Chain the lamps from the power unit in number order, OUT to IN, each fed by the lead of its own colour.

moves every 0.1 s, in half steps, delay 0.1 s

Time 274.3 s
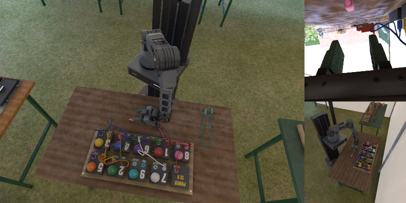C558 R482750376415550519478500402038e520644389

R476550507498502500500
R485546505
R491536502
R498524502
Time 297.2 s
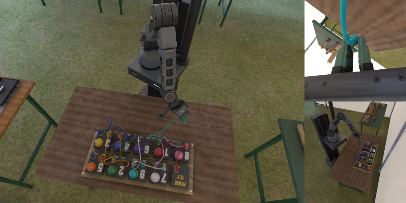C558 R549720356546581465457555571013e516609419

R438470431471514543500
R452480444481512533500
R469490463490508520500
R477496473495506515500
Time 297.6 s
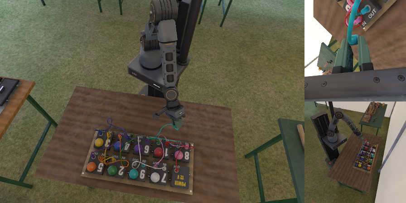C558 R539716345523583450449554567013e516607421

R479494473495506515500
R479494473495506515500
R478494475495504513500
R477494473497506514500
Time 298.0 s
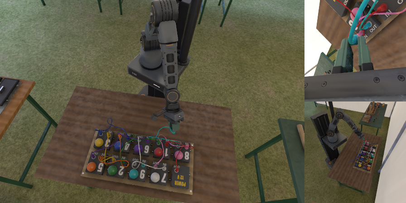C558 R534715339512583446446551567013e516608419

R455494450499512526500
R430492423502518541500
R414502407509524545500
R409514404516526544500
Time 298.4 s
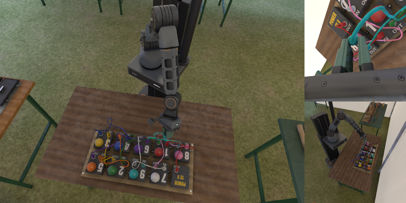C558 R521714325484584448444536575013e517614411

R415542414527524538500
R428570431535522531500
R450600455531516520500
R472618478520508510500
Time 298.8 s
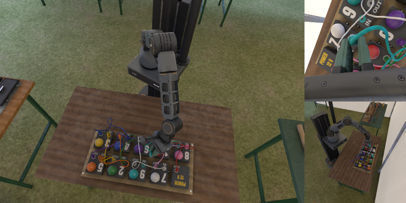C558 R506728311459587471452506587013e517635393

R483608493509504504500
R489584496504502501500
R483548493502500500500
R476518487
